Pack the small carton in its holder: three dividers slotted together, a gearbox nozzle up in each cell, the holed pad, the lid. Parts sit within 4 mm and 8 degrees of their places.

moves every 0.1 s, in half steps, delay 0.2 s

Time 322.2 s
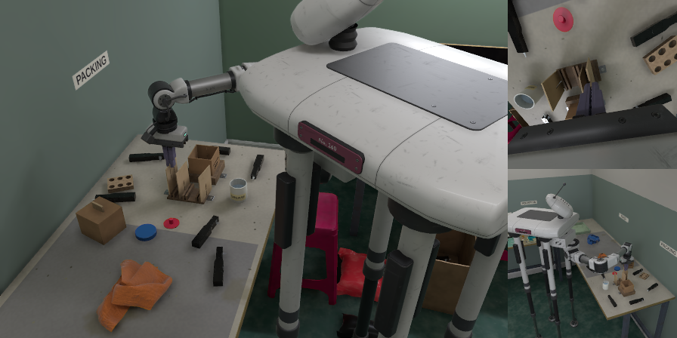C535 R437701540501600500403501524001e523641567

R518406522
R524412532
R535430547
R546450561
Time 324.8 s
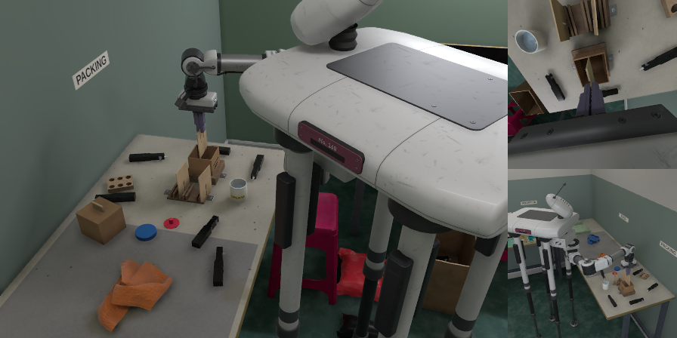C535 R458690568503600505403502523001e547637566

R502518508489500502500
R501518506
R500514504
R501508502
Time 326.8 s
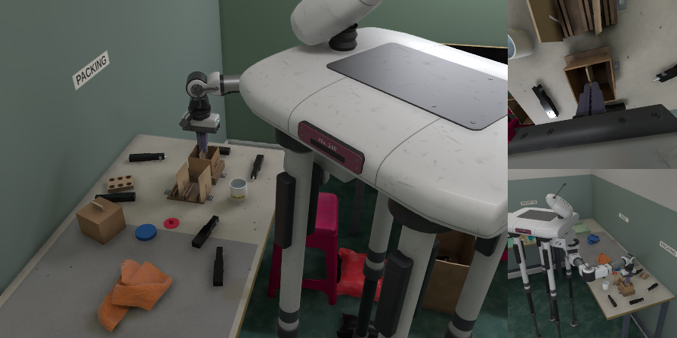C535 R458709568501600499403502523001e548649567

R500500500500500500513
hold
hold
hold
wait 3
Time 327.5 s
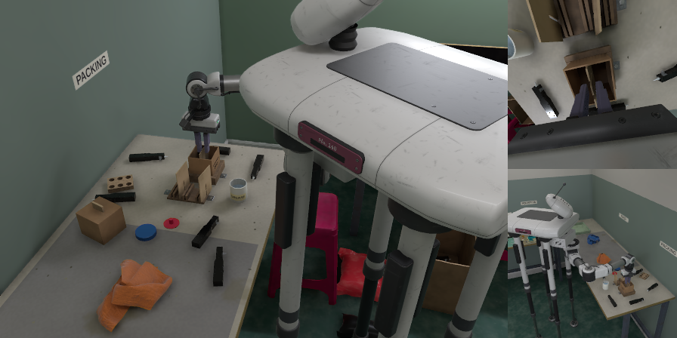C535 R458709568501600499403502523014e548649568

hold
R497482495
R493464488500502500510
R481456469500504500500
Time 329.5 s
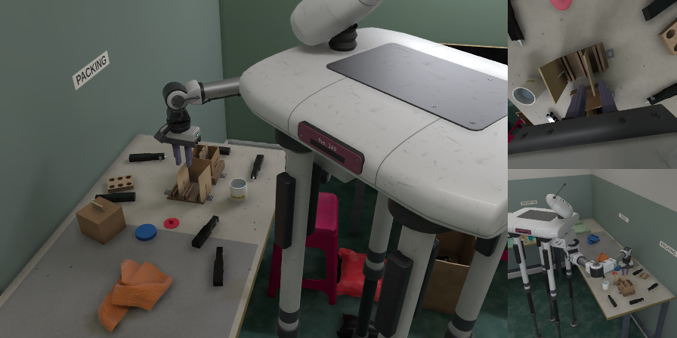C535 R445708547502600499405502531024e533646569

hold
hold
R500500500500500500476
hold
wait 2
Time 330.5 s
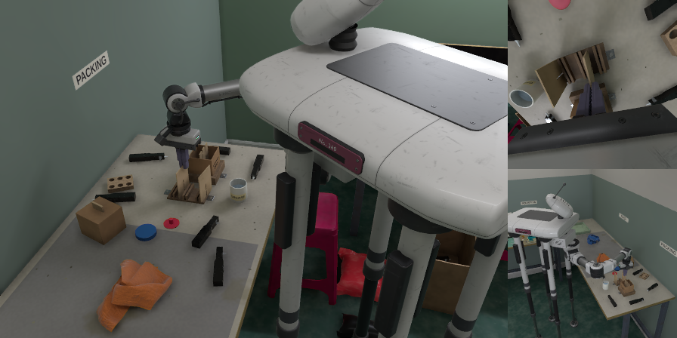C535 R445710547502600499405502531001e532647569

R500482500
R500462500500504500500
R501444502500512500500
R504434502500520500500
R507428508500528500500
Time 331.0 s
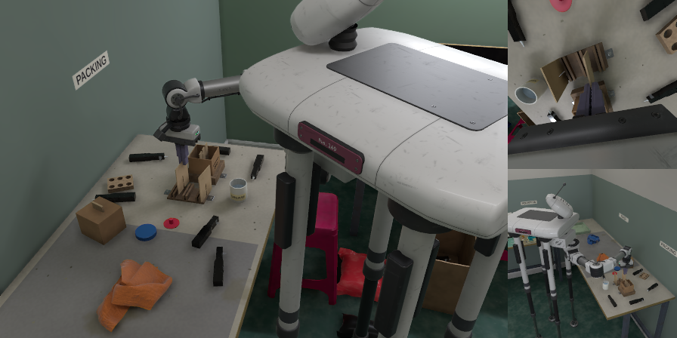C535 R445703547501600499406502535001e533644568

R509430511500534500500
R512438516500538500500
R514446520500540500500
R519456524500540500500
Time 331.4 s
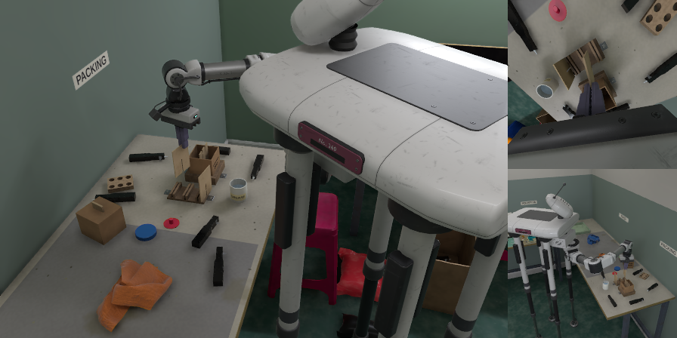C535 R447690549501600499415502553001e534638567

R521464527500538500500
R523474531500540500500
R523482531500540500500
R524488532500538500500
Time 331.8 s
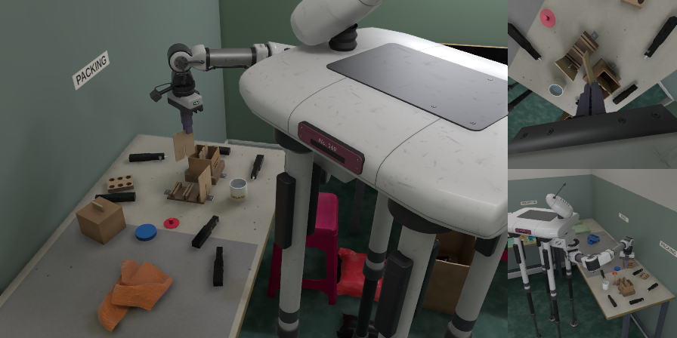C535 R451681554501600499434501575001e539631565

R524492532500538500500
R525498534500540500500
R524502532500540500500
R523506531500538500500
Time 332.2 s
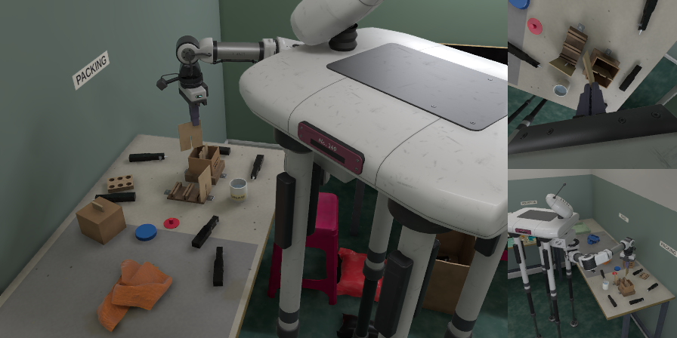C535 R456679561501600499458501591001e544629564

R522508529500538500500
R520510525500540500500
R516512523500540500500
R514512520500538500500
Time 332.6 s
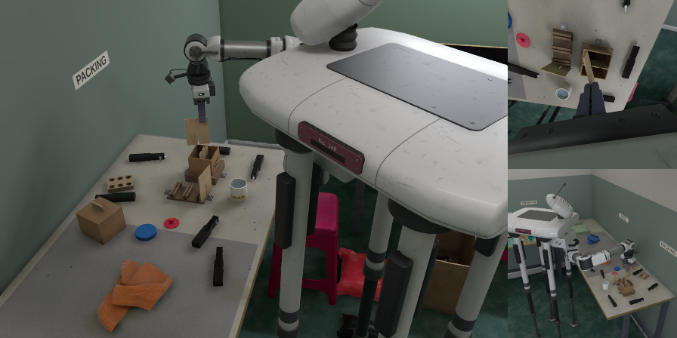C535 R461680568501600499489501599001e550627562

R511512514500538500500
R508510509500534500500
R503508505500526500500
R501506502500514500500
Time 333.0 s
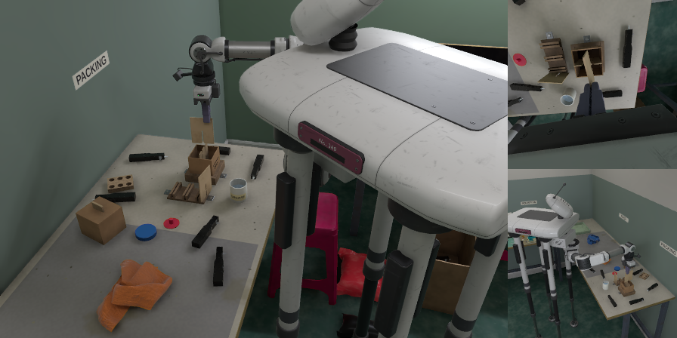C535 R463683571501600499513501599001e552627562

hold
hold
hold
R498502501501500497500
R498504501499502494500
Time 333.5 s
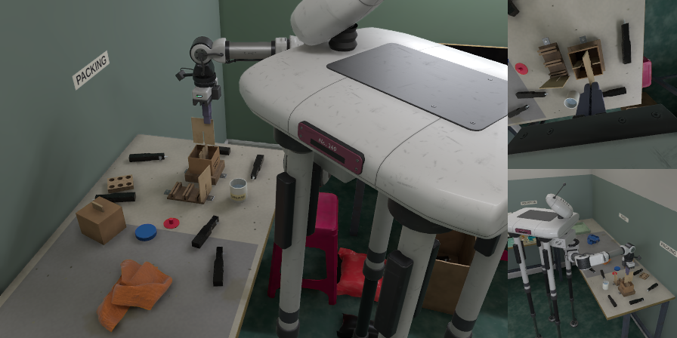C535 R463684571501600499522501597001e553626561

R498510501499502494500
R497516499499500494500
R497520499
R498520501498500497500
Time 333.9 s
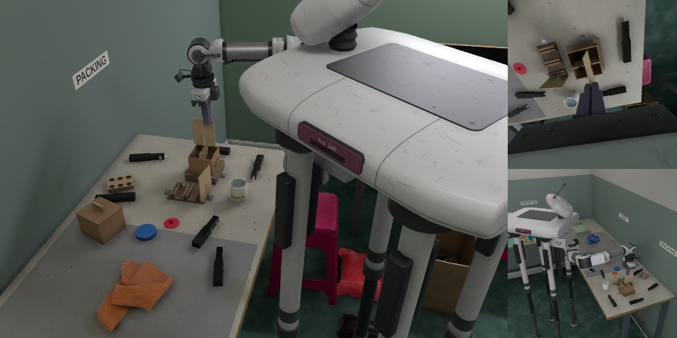C535 R463685571505600498523501597001e550626562

R498516501
R498512501499500498500
R498510501
R498508501
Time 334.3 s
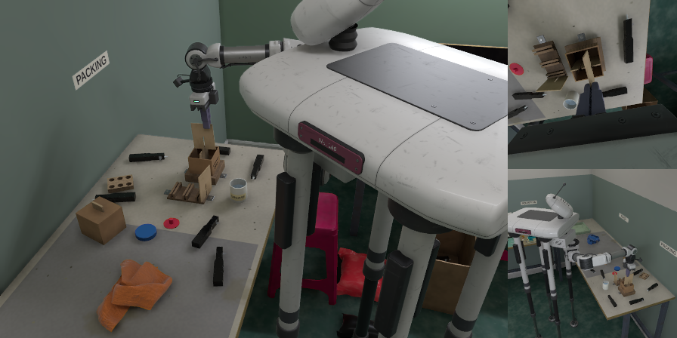C535 R463688571507600497523501597001e549628563

R500510500501500502500
R502514499502500503500
R506516499502500508500
R509516499502500508500
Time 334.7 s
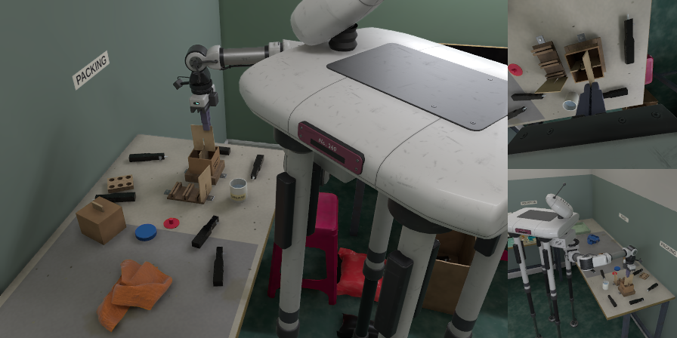C535 R462690571506600497523501597001e549628563

R506512499501500506500
hold
hold
hold
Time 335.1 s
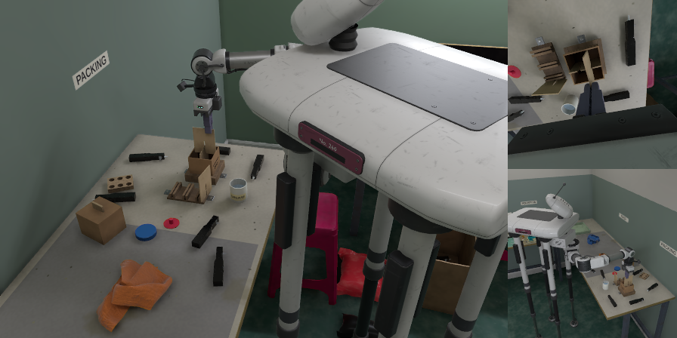C535 R464693571501600499523501597001e553630563

R501514502
R501530502
R500544500
R500548500
R500550500
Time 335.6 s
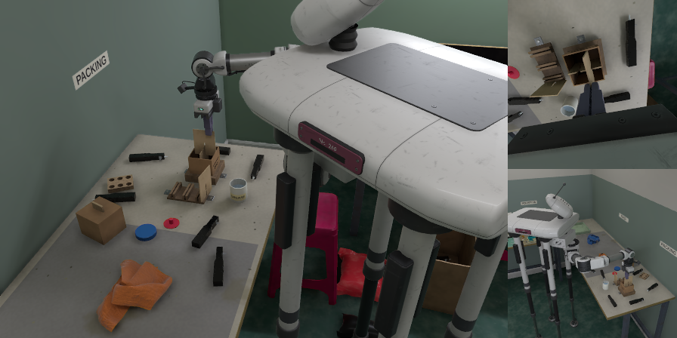C535 R464695571501600499523501597001e553631563

R500548500
R500544500
R500536500
R500524500
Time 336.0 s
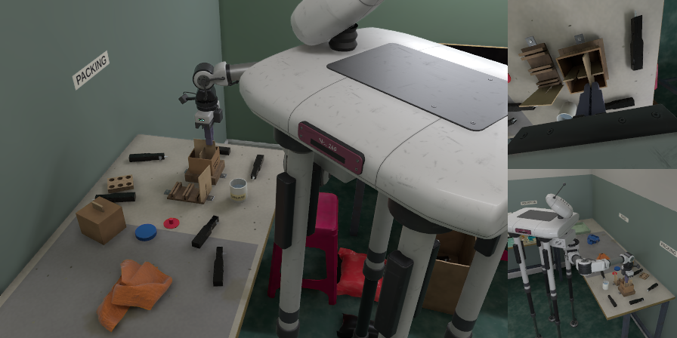C535 R463704571501600499523501597001e553636564

R500516500
hold
hold
R500504500
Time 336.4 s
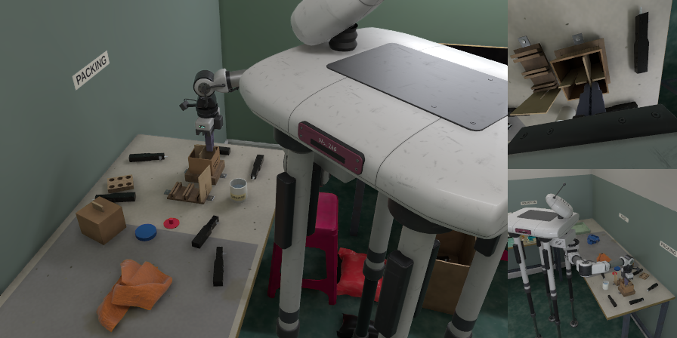C535 R463709571501600499523501597001e552638565

R500500500
R500496500
R500492500
hold
hold
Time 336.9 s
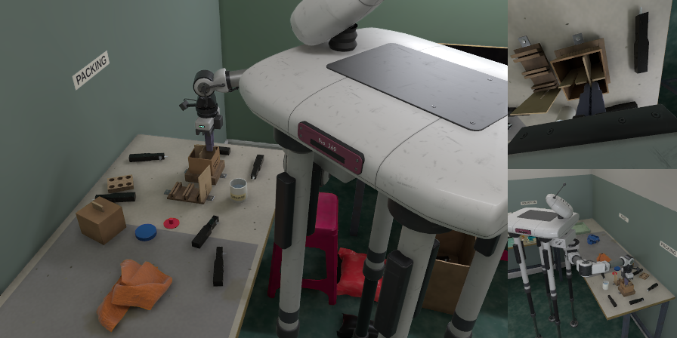C535 R463709571502600499523501597001e552638565

hold
R500504500
R500506500
R500508500
R500508500
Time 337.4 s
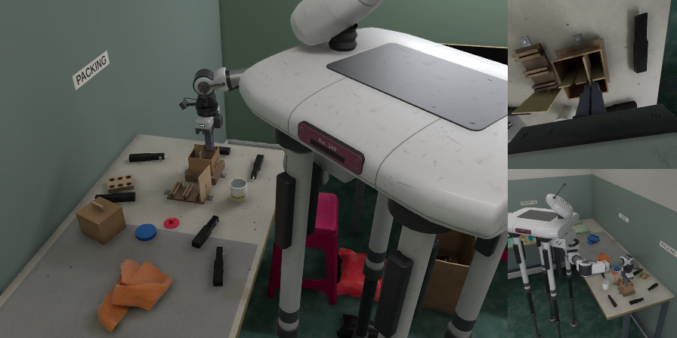C535 R463708571502600499523501597001e552637565

hold
hold
R500504500500500500513
hold
hold
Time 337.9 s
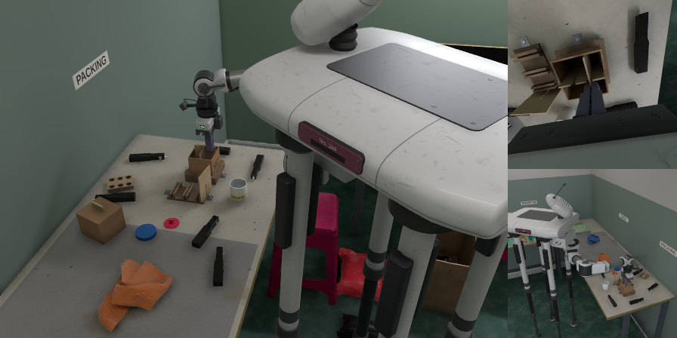C535 R463709571502600499523501597001e552638565

hold
hold
R500502500
hold
hold
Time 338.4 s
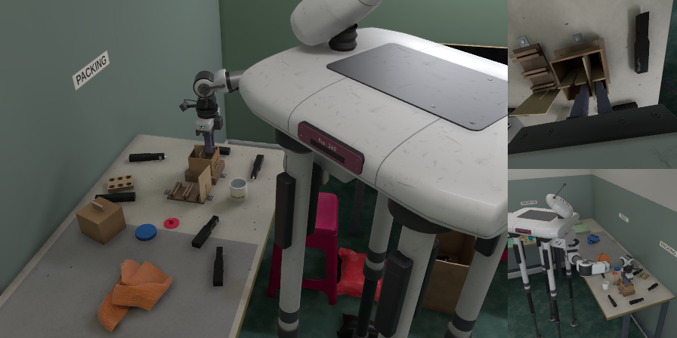C535 R463710571502600499523501597014e552638565

R500484500500498500500
R499468498500494500500
R501464497500486500500
R500470496500478500500
R501480490500470500500
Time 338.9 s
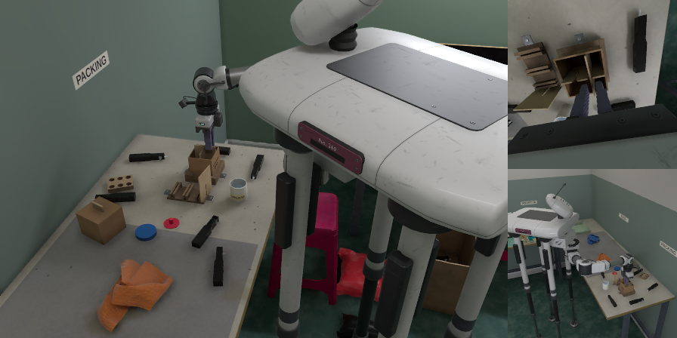C535 R463706570501600499520501598014e552637565

R500486484500466500510
R501492478500464500500
R501494474500464500500
R500494469500462500500
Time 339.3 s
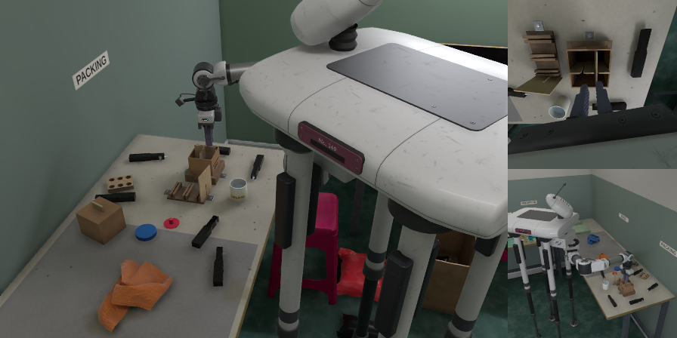C535 R463702568501600499498501600014e553635564

R498492466500462500500
R499494463500464500500
R501496462500464500500
R500496461500462500500
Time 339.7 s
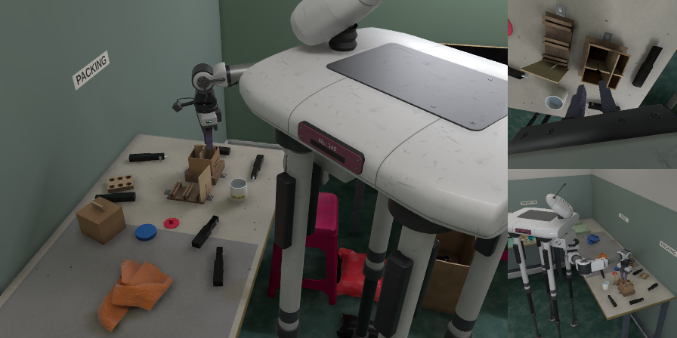C535 R463700561501600499468501595024e553635564

R500496461499462498500
R500498461499464498500
R501498462498464501500
R499500463498462501500
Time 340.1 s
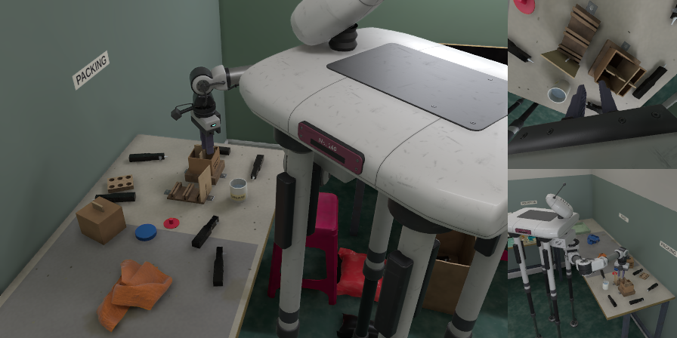C535 R464699554502600499446501584024e553635564

R500502465500464500500
R500504469500464500500
R501504474500464500500
R499504479500464500500e494518506
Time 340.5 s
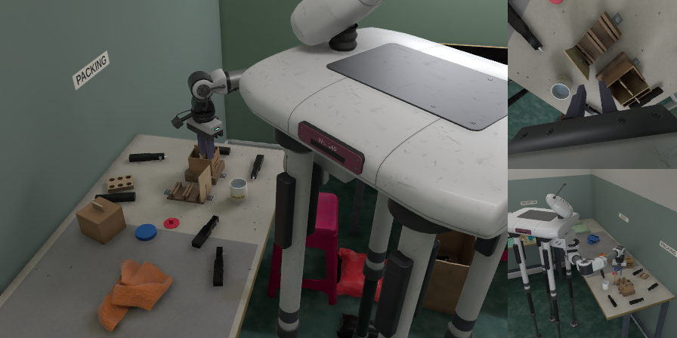C535 R464699546501600499426501567024e552636565

R500506484500464500500e496516505
R501506490500468500500e499510503
R500504496500476500500e499510503
R499502498500486500500
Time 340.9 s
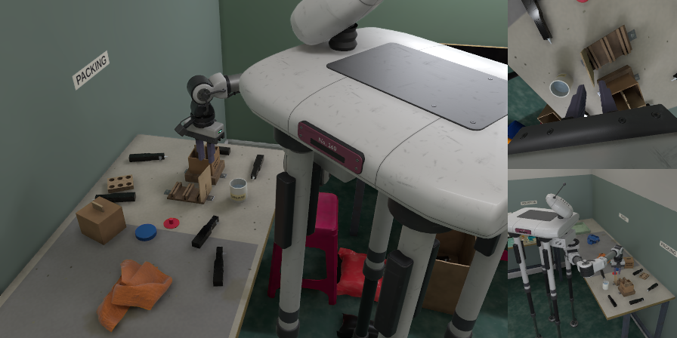C535 R464700542501600499411501545024e551639566

R499502498
hold
hold
R500514500
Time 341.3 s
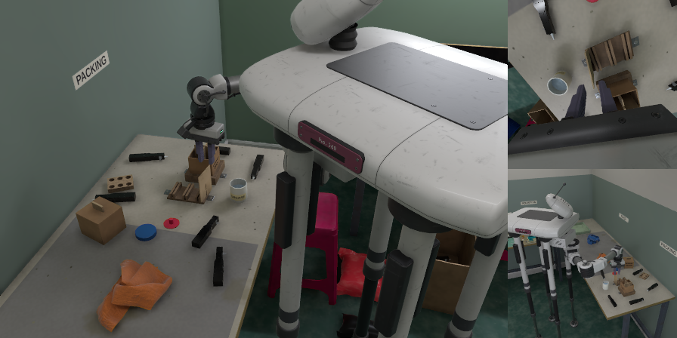C535 R464701541501600499407501537024e551641566

R500528500
R501534497
R501532497
R500524500
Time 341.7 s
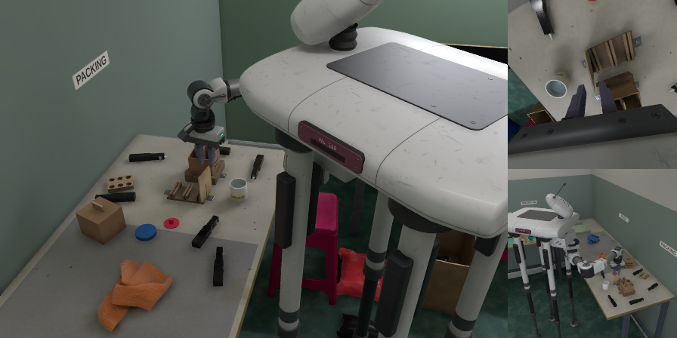C535 R464704541501600499407501538024e550642566

R498516501
R500508500
hold
hold
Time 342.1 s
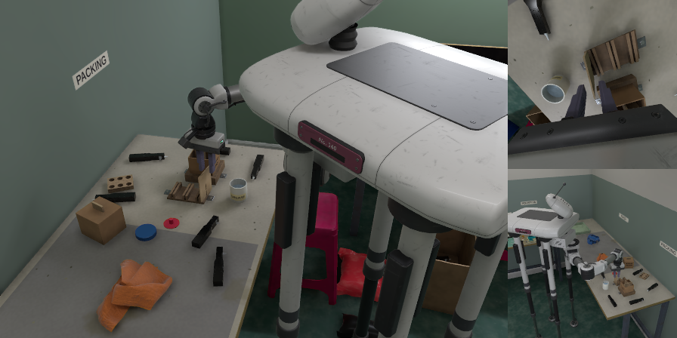C535 R463709541501600499407501538024e550644567

R500500500500502500476
hold
hold
hold
hold
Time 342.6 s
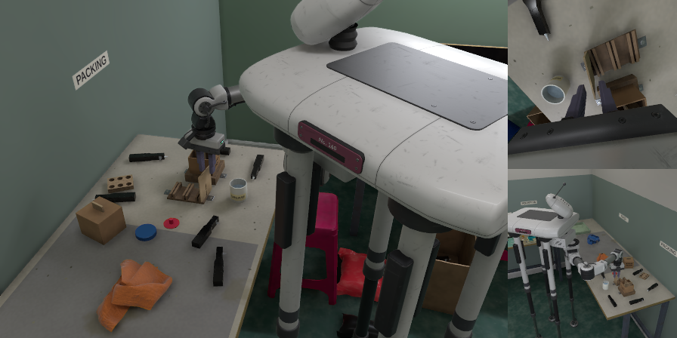C535 R464709541501600499408501538024e550644567

hold
hold
hold
R500484500
R500466500500502500500
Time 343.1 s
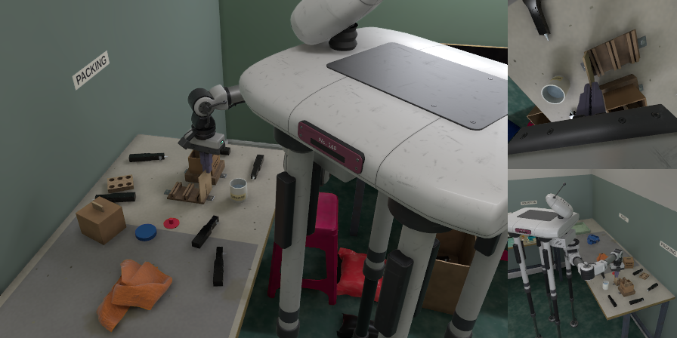C535 R464709541501600499408501538001e550644567

R501454502500510500500
R499450503500518500500
R499448505500526500500
R499448510500532500500
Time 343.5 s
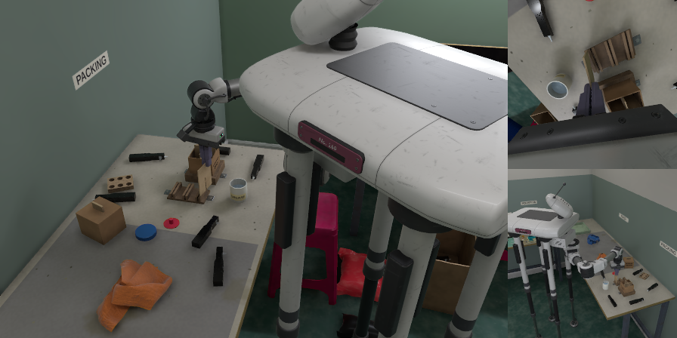C535 R464702541501600499410501543001e550641566

R499452514500536500500
R498458520500538500500
R498464524500538500500
R499468526500538500500
